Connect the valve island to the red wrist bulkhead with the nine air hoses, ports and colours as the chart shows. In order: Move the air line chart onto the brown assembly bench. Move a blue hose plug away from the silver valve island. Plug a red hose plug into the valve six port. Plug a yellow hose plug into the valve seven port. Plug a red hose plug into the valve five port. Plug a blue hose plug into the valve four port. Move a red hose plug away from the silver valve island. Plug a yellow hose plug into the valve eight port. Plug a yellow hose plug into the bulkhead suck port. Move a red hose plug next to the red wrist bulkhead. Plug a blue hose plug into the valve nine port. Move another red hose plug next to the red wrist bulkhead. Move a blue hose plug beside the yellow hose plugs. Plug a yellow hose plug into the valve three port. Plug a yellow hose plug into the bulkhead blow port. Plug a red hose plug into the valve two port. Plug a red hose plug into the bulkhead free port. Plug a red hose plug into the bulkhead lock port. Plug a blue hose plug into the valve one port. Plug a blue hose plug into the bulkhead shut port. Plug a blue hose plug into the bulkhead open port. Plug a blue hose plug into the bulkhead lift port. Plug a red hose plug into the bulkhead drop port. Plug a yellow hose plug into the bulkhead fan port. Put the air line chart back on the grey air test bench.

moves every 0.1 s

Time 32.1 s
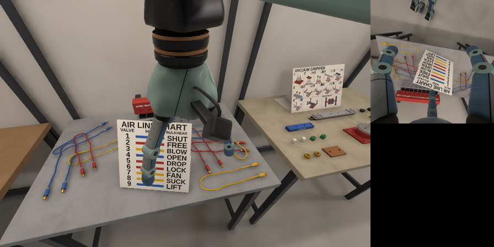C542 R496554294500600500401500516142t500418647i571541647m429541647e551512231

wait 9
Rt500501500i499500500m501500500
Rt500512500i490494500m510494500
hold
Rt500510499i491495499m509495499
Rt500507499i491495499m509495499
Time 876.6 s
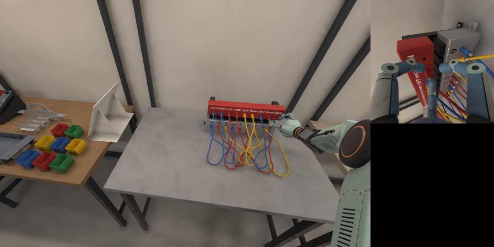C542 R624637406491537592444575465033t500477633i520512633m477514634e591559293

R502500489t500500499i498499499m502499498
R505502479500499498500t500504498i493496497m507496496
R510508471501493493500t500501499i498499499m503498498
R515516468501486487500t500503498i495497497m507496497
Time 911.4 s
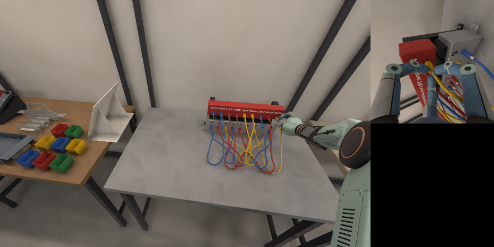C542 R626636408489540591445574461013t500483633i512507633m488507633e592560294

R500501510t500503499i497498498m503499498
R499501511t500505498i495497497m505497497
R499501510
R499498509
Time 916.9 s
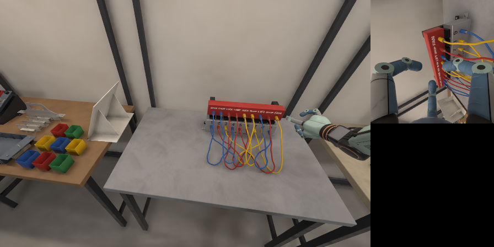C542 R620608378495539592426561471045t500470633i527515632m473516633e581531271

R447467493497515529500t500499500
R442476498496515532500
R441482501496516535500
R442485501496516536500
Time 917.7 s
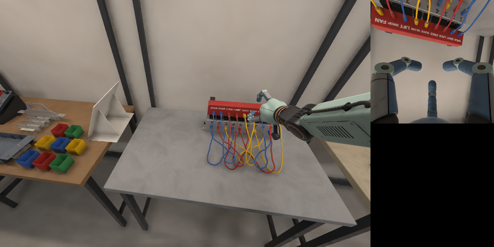C542 R572593378498545589409462517046t500469633i527515632m473516633e556516254

R452491502495516536500
R453492503495516535500
R453494504494516535500
R454496505493516535500
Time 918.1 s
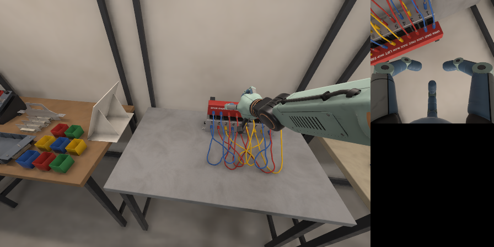C542 R551590380495549587449424540046t500469633i527515632m473516633e551515251

R455498506493517534500
R455500507492518534500
R455502508491517533500
R459503508492516529500
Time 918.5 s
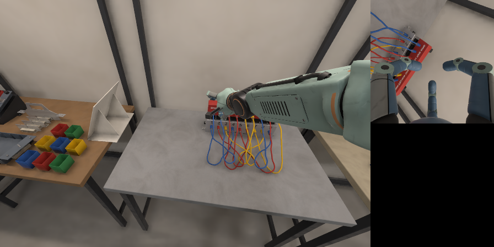C542 R532590383491556582503418557046t500469633i527515632m473516633e547516254

R465503506493515525500
R465504506492516525500
R461504508491517527500
R457504509490519529500
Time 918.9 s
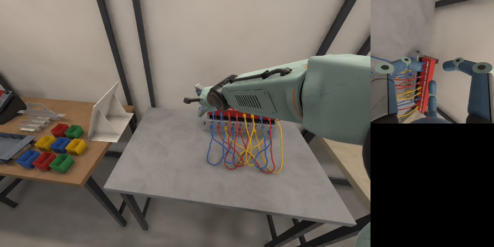C542 R516591387488562577549436559046t500469633i527515632m473516633e543519260

R456504510489520530500
R454504510488521530500
R453504510488521529500
R451504510487521529500
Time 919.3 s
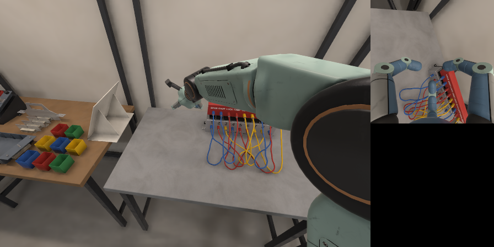C542 R498593390484568571583471547046t500469633i527515632m473516633e536523268

R450505511487521529500
R448505512487521528500
R444505512487521527500
R442505512487520526500
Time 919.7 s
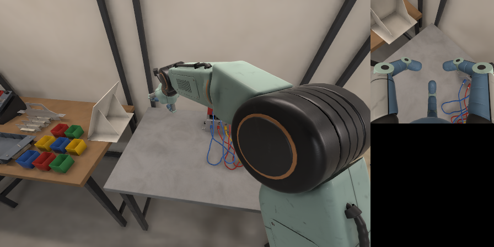C542 R474595396476573564597517517046t500469633i527515632m473516633e526533279

R443506512488517524500
R448505511491514521500
R459504509494509516500
R473502506497505510500
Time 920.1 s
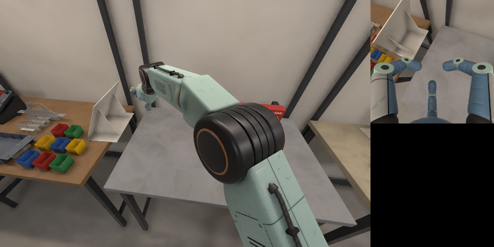C542 R450598401466573559587548491046t500469633i527515632m473516633e515545288

R488501503
hold
hold
R501499500500500501500
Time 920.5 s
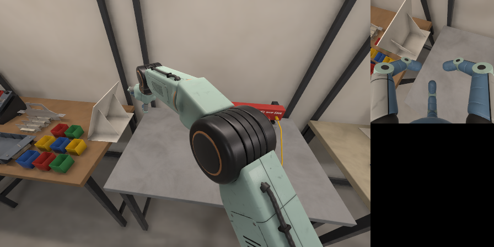C542 R448598401465573559586550490046t500469633i527515632m473516633e514547289

hold
R500500500
hold
B502503500
B505508500
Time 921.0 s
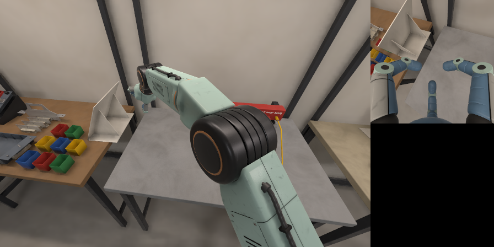C542 R448598401464572559586550490046t500469633i527515632m473516633e514547289

B507513500
R498502502 B510518500
B512521500
B514524500
